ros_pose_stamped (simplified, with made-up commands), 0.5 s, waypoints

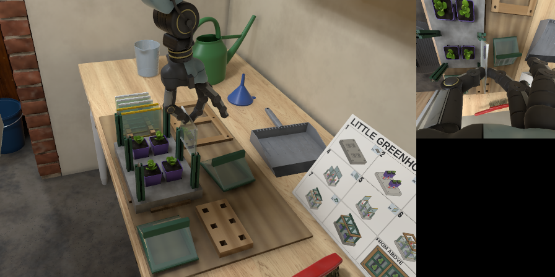R 635 165 251, 15 1 -99, 99 2 15, 0, tips 0 -11 175, 30 96 176, 0 9 177, -30 95 176. Base. Camera 339 -653 787, 33 75 -57, 93 -36 6
pose: {position: {x: 0.6351, y: 0.1651, z: 0.2508}, orientation: {x: 0.697, y: 0.713, z: 0.055, w: 0.050}}
gripper: {position: 0.0000}
thumb: {thumb_x: 0.0000, thumb_y: -0.0110, thumb_z: 0.1750}
index: {index_x: 0.0303, index_y: 0.0958, index_z: 0.1758}
middle: {middle_x: 0.0000, middle_y: 0.0095, middle_z: 0.1774}
ring: {ring_x: -0.0303, ring_y: 0.0947, ring_z: 0.1765}
base: {forward: 0.0000, left: 0.0000, turn_left: 0.000}

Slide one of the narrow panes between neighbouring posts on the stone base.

pose: {position: {x: 0.6345, y: 0.1655, z: 0.1751}, orientation: {x: 0.697, y: 0.713, z: 0.056, w: 0.050}}
thumb: {thumb_x: 0.0000, thumb_y: 0.0102, thumb_z: 0.1636}
index: {index_x: 0.0303, index_y: 0.0954, index_z: 0.1760}
middle: {middle_x: 0.0000, middle_y: -0.0237, middle_z: 0.1579}
ring: {ring_x: -0.0303, ring_y: 0.0943, ring_z: 0.1766}
base: {forward: -0.0001, left: 0.0000, turn_left: 0.000}
